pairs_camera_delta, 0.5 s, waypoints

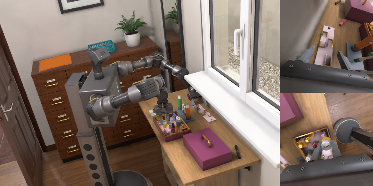R 156 184 1873, 11 88 45, -98 18 -11, 29. L 440 93 2137, 33 86 -39, -94 26 -21, 76. Camera 2047, -15 -87 -47

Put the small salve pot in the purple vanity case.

R: position x=+44 y=-11 z=+108 rotation rx=+0.7 ry=-2.8 rz=-3.3 grip=-29 | L: position x=+0 y=+0 z=+1
